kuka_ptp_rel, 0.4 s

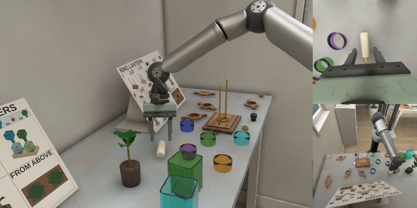R joints 37 58 50 87 -32 59 -96, 603 -6 54, -10 24 -97, 92 40 0, 50. Torso joints 466. Base. Camera 209 742 489, 45 -83 -34, -89 -46 -6

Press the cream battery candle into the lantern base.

PTP_REL {A1 -0.72, A2 1.64, A3 -1.17, A4 0.02, A5 -0.88, A6 -1.77, A7 0.15}
